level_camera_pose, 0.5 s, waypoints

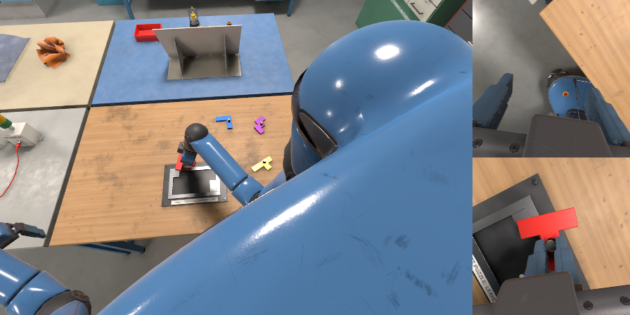R -204 797 410, -34 94 6, 18 0 98, 13. L -622 677 66, 0 100 0, 71 0 71, 94. Base. Head -45 62. Camera 877, 0 88 47, 100 0 0
R449699353466594506518500598013 L344669266500600500571500571094 B500500500 E500500

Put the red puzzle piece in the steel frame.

R451705338466594499496500600000 B500500501
